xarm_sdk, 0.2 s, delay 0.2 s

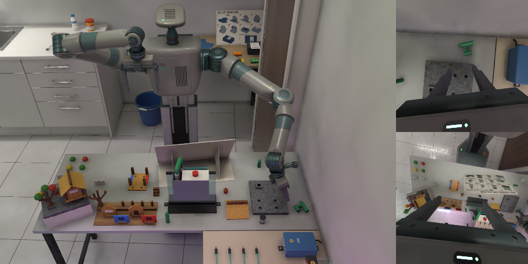R 425 -120 585, 0 0 -100, 0 100 0, 128. L 649 551 110, -9 30 -95, 98 22 -2, 64. Base. Camera 1852 160 1491, -77 -2 -63, 0 100 -2
right.set_servo_cartesian([424.9, -119.9, 584.5, 179.9, -0.1, 180.0])
right.set_gripper_position(850)
left.set_servo_cartesian([649.3, 550.7, 110.1, -178.7, -17.9, 102.1])
left.set_gripper_position(428)
base.move(0.0, 0.0, 0.0)

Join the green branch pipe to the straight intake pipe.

right.set_servo_cartesian([425.0, -120.1, 584.4, 179.9, -0.2, 180.0])
left.set_servo_cartesian([669.8, 600.8, 54.6, -179.8, -21.7, 104.7])
base.move(0.1, 0.2, 0.0)
